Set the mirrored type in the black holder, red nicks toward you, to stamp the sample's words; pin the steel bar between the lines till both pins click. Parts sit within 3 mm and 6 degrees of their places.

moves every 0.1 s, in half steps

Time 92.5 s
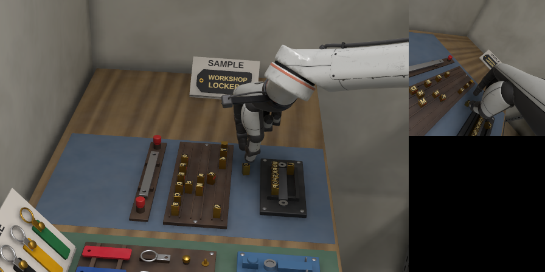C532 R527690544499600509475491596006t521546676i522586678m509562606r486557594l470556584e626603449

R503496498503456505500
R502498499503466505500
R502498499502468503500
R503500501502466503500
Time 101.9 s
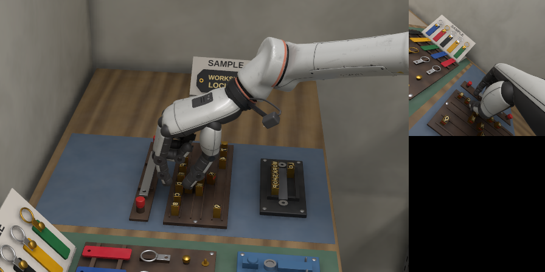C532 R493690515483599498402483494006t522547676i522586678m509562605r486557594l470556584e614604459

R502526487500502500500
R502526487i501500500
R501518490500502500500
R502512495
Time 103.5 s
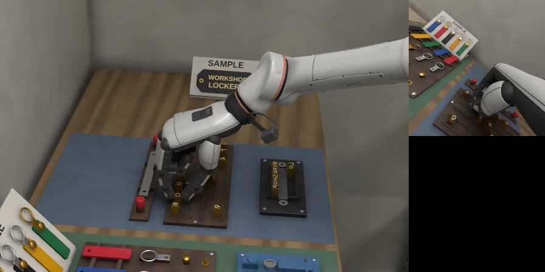C532 R493696513483599498402483496000t521551676i523581678m509562601r486557590l470556580e614604459

R502476499t501512496m500500496r500500496l501501497
R507456501m500500496r500501496l501501497
R533452509500502500500m500500496r500501496l500501497
R562460520500504500500m500500496r500501496l500501497
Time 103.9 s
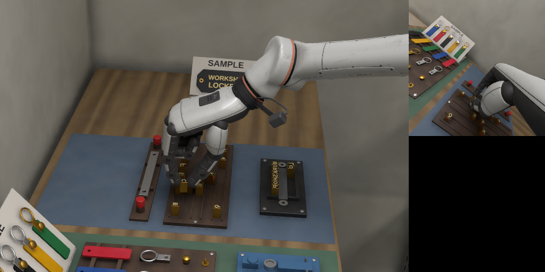C532 R498688515483598499402483497000t521551676i523581678m509562596r486558585l470558577e617603457

R580478528500506500500m500500496r500501496l500501497
R588494530501506497500m500500496r500501496l500501497
R591502531501506497500m500500496
R592502533501506497500m500501497r499502498l500501498
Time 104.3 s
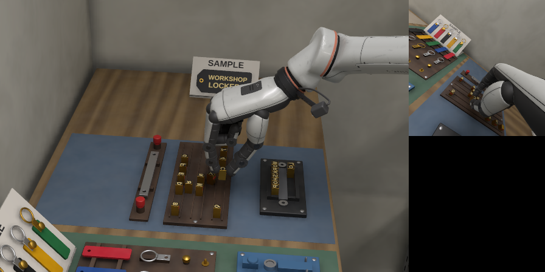C532 R517686522482598500402482502000t521551676i523581678m509563591r486559581l469559573e625603449

R592500533500506496500
R592502533500508496500
R592502533500508496500m500501499r500502499
R591502531498506497500
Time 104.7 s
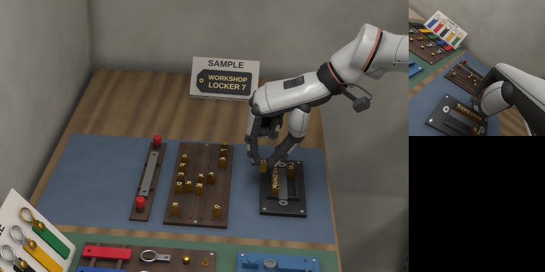C532 R537686529482598501402482507000t521551676i523581678m509564589r486561580l469560572e628604442

R586508530500506496500
R574518525500504496500
R546530516500502496500
R517536506
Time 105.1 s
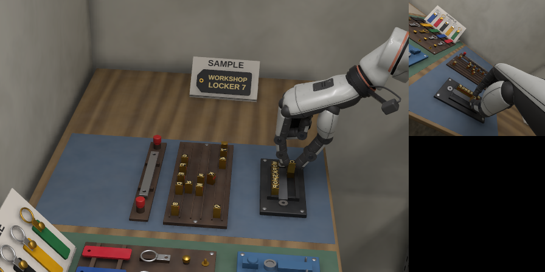C532 R550691534483599500402483510000t521551676i523581678m509564589r486561580l469560572e627604440

R503524498
hold
hold
R501500497
R502502499
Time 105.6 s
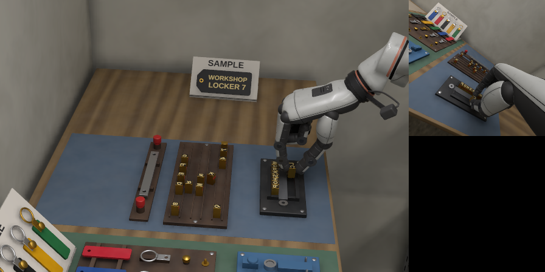C532 R550693534484599501402484510000t521551676i523581678m509564589r486561580l469560572e627604441

R503506501500504500500
R501508502498508501500
R503508501
R503506501
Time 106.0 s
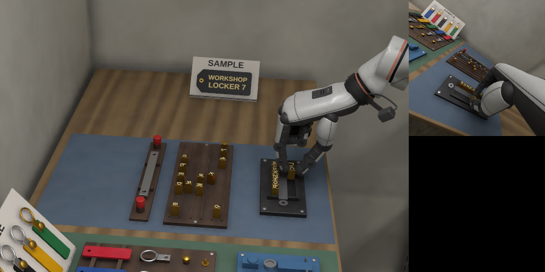C532 R550694534484599500402484514000t521551676i523581678m509564589r486561580l469560572e626604441

R503506501t502511497
R502508499
R500506500
R501502502
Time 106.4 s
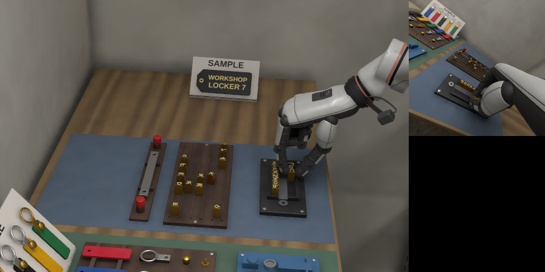C532 R550696535484599500402484514000t522551676i523581678m509564589r486561580l469560572e626604442

hold
hold
hold
Rt501506498i501494498
Rt500499500i500499500
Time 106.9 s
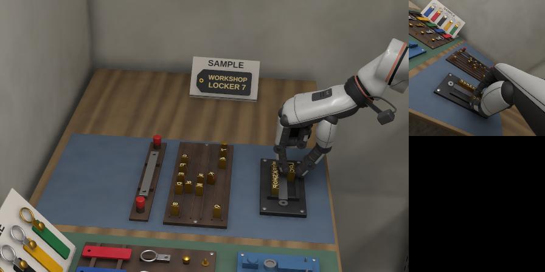C532 R550696535484599500402484514001t522551676i523582678m509564589r486561580l469560572e626604442

Ri500501500
Rt500499500i500502500
Rt500498500i500502500
hold
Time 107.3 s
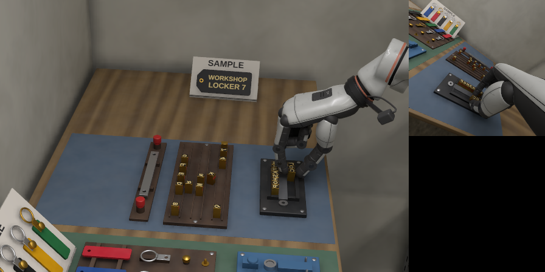C532 R550696535484599500402484514004t521548676i523583678m509564589r486561580l469560572e626604442

Ri499502500
hold
R501488497
R501466497
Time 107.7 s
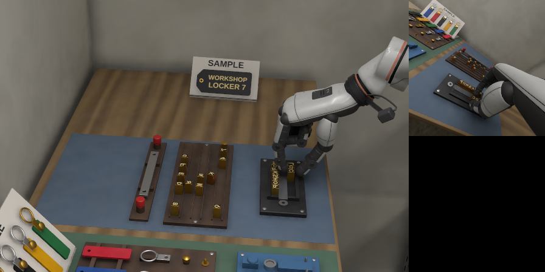C532 R550694535484599500402484514005t521548676i523585678m509564589r486561580l469560572e626604442

R484456495500506500500
R455462493500516500500m500497505r500497504l501498505
R429474492501524502500t500499500m500499505r500498504l500498504
R416486490501528502500i499501500m500499510r501497509l500497508
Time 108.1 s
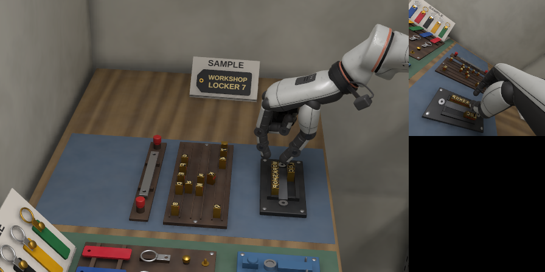C532 R541687535484599502404485524005t521548676i522586678m509562593r486559583l469558576e629604439

R413496489503528501500m500500507r500499506l500499505
R412500487504528503500m500500504l501500504
R415500488505528504500m499500503r499500503l501500502
R425500489502526503500m499500503l501500502
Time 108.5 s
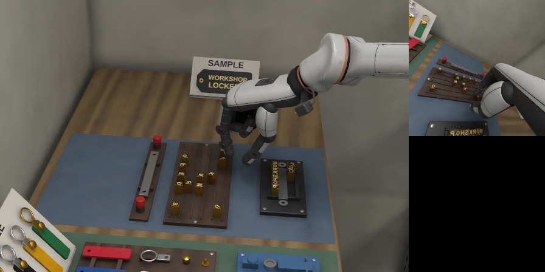C532 R520687534486599506412485546006t521547676i522586678m509562601r486558590l469556582e630604444

R434504489502522503500m500500503r500500503l500500502
R449514492505516504500m500500503r500500503l500500502
R468522493504508503500m500500503
R485516494501504502500r500499502l501499501
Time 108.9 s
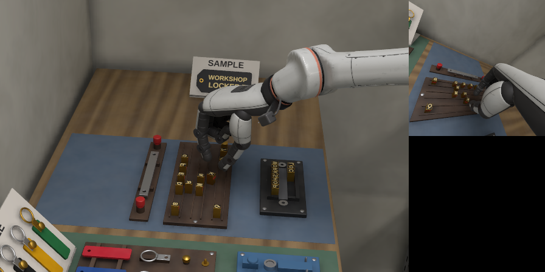C532 R511690533486599508418484554006t521547676i522586678m509562604r486558593l469556584e627603448

Rr500499501l501499501
Rm500500501
R501500497501500502500
hold
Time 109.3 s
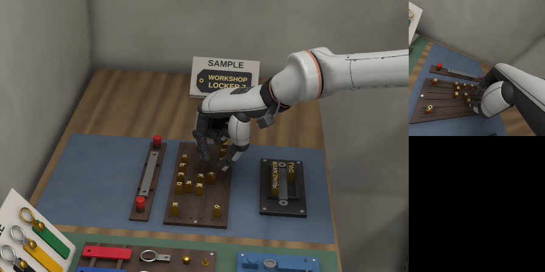C532 R510690533486599509418483555006t521547676i522586678m509562605r486557594l470555585e627603449

hold
R498512492
R495526487503502501500
R496526489
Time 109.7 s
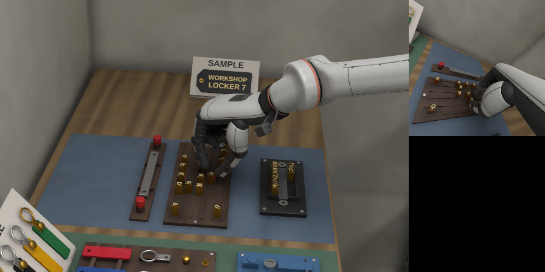C532 R510693532486598510418483555006t521547676i522586678m509562606r486557594l470555585e626603449

R498518492
R499510494
R500506496
hold
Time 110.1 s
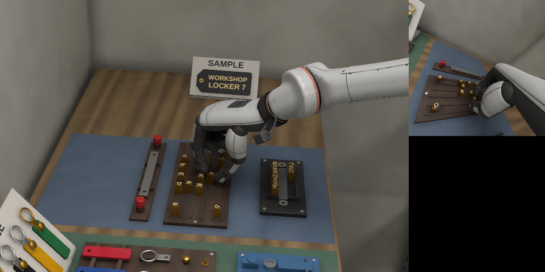C532 R509696531485598510418482555006t521547676i522586678m509562606r486557594l470555585e626603450

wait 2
Rt500503501i501495500
hold
Rt500504500i501495500
Rt500501500i500499500
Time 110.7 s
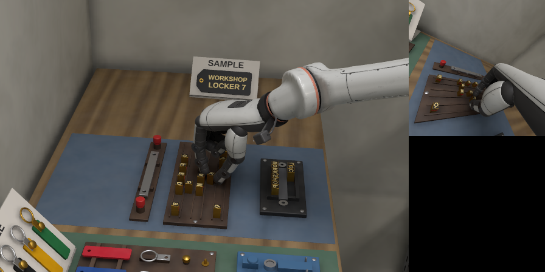C532 R510696531485598510418482555002t521549677i523583679m509562606r486557594l470555585e626603450

Rt500506498i500495498m500500499r500500499l500500499
Rt501510497i501490497m500499495r500500496l501500496
Rt501513496i502487496
Ri502488496m500500495r500500496l501501496
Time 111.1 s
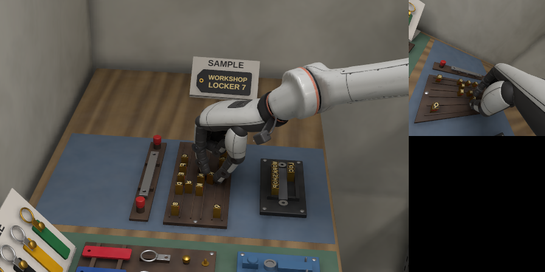C532 R510696531485598510418482555000t521550677i523581678m509561602r486557591l470555581e626603450

R501486497t501513496i502488496m500500495r500500496l501501496
R503462496r500500496
R517450497500496500500m500500496r500501496l500501497
R543460499499488498500m500500496r500501496l500501497
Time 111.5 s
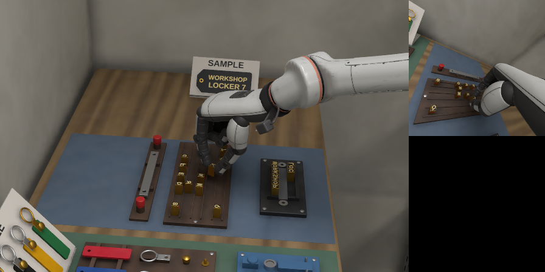C532 R511690531485598510418482554000t521550677i523580678m509562597r486557586l470557577e628603447

R559474499499482498500
R571484499499478498500m500500496r499501496l500501497
R580494499499474498500
R584500498497472499500m500501496r500501497l500501498
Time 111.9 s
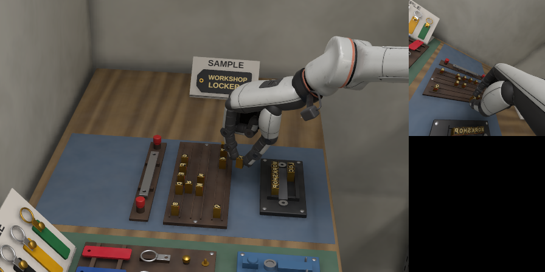C532 R526686531484598507410483540000t521550677i523580678m509562592r486558582l469558574e633605440

R591502499496472497500r500502498l500501499
R594504500498472497500
R591510499498472497500
R571522499497478495500m500501499r499502499
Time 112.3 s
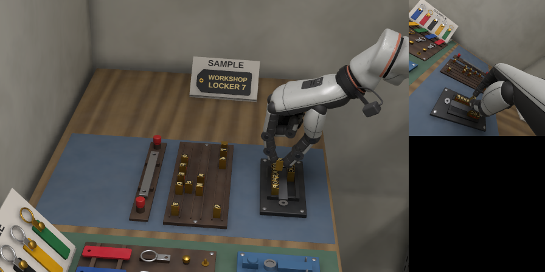C532 R545687531483598503404482520000t521550677i523580678m509563590r486560580l469559573e631605434

R535536501
R511536499498496497500
R503520498
R503504496499500498500
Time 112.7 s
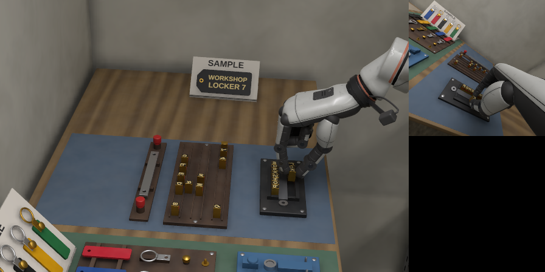C532 R550693531484599502403484515001t521550677i523580678m509564589r485561579l469559572e629605436

R501500497
hold
R502504499500502500500
R501510502498504501500
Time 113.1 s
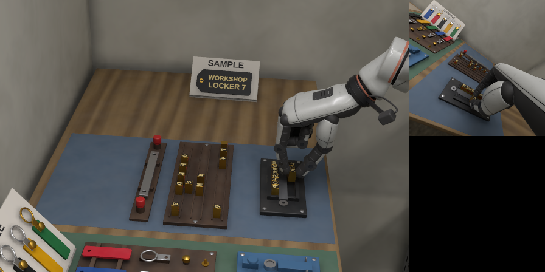C532 R550693531484599501402484516001t521550677i523580678m509564589r485561579l469559572e629605436

R502510503498504501500
R503506501
R502506499
R502508499
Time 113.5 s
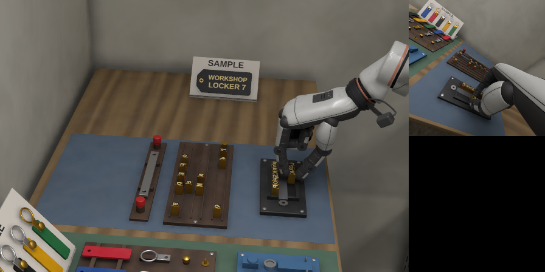C532 R550695532484599501403484518000t521551677i523580678m509564589r485561579l469559572e628605437

R501508502
R501504502
R501502502
hold
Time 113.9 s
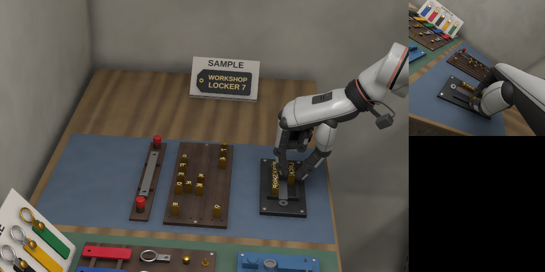C532 R550696532484599500403484518000t522551676i523581678m509564589r485561579l469559572e628604438

hold
hold
Rt500506498i501494498
Rt500499500i500499500
Ri500501500
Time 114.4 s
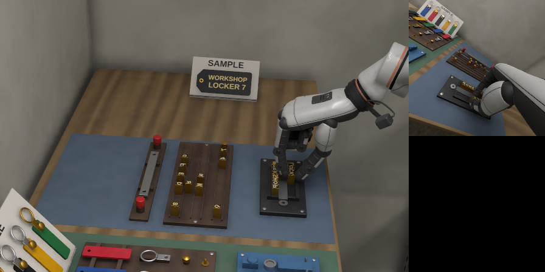C532 R550696532484599501403484518001t522550676i523581678m509564589r485561579l469559572e628604438

Rt500498500i500501500
Rt500498500i500502500
Rt500497500i500503500
Rt500497500i499503500
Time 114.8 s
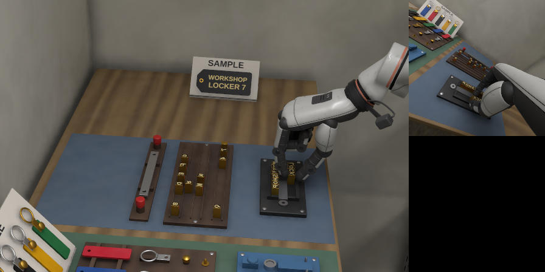C532 R550696533484599501403484518004t522548676i523583678m509564589r485561579l469559572e628604438

Ri499503500
R501488497t500498500i499503500
R501466497i499503500
R482454496t500501500i499503500r501500500l499500500
